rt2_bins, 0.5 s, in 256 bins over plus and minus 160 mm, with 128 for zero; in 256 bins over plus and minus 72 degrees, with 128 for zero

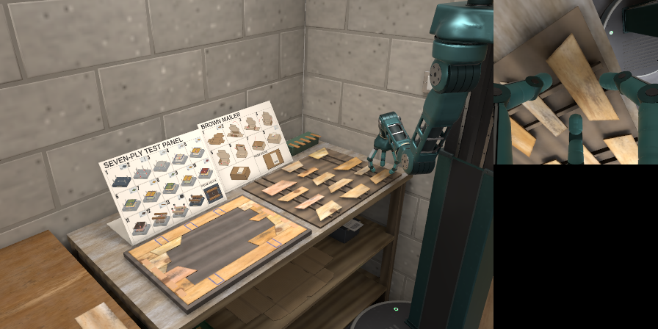R -112 -400 51, 1 0 -100, 70 71 1, 63, tips 0 -40 152, 35 20 153, -34 20 152. Base. Camera 1119 770 867, -41 -80 -44, -88 46 -3

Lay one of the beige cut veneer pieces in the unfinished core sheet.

0 127 128 116 128 128 128 145 128 128 128 128 128 128 128 128 128 128 128 128
